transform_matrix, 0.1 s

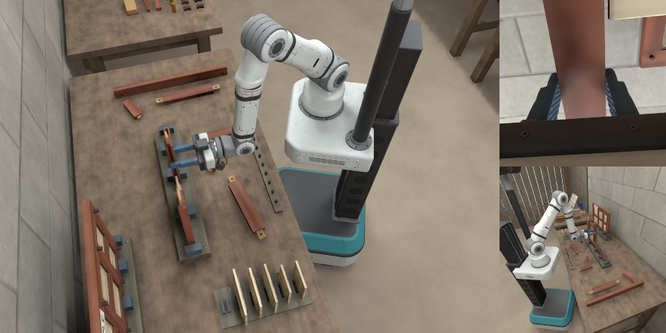R 501 374 239, 91 42 0, -42 91 0, 44. Base. Camera 138 1111 1334, 9 -56 -82, -99 -16 0
matrix: 0.001 -0.423 0.906 0.501 0.002 0.906 0.423 0.374 -1.000 0.001 0.002 0.239; gripper: 0.044
base: 0.000 0.000 0.000

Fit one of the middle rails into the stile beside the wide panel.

matrix: 0.002 -0.423 0.906 0.500 0.002 0.906 0.423 0.378 -1.000 0.001 0.002 0.239; gripper: 0.034
